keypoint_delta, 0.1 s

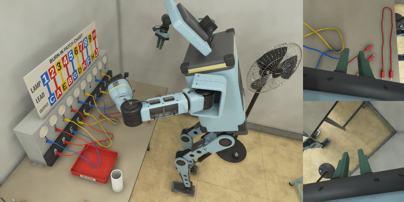R 102 802 1531, -19 97 -16, -65 0 76, 22. L -95 905 1055, 25 86 44, 87 -1 -49, 22. Base. Camera 1016, 3 67 74, 100 -5 0

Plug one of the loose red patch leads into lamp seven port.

R500500500 L512513491516500476528500491 B500500500
